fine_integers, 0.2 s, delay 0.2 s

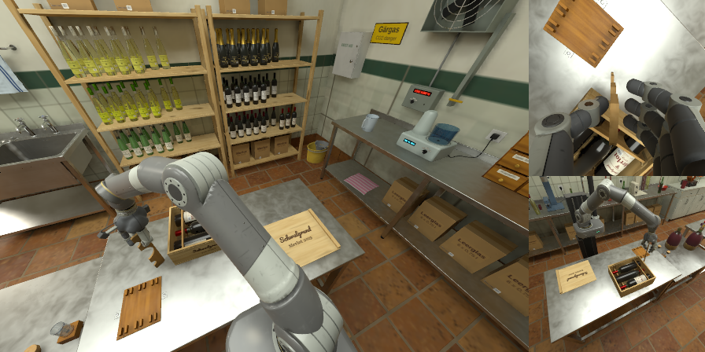R 583 425 219, -1 14 -99, 83 56 7, 22, tips 0 -24 176, 30 22 178, 0 22 178, -30 22 178. Base. Camera 17 122 891, 70 -31 -64, -41 -91 0
58309,42510,21941,-14276,-27099,-1840,2247,0,-2407,17589,3034,2194,17797,0,2170,17794,-3034,2165,17832,0,0,0

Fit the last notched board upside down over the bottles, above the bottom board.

58816,41854,21579,-12159,-22535,-4806,2218,0,-2373,17581,3034,2116,17793,0,2159,17788,-3034,2175,17826,-4,0,0
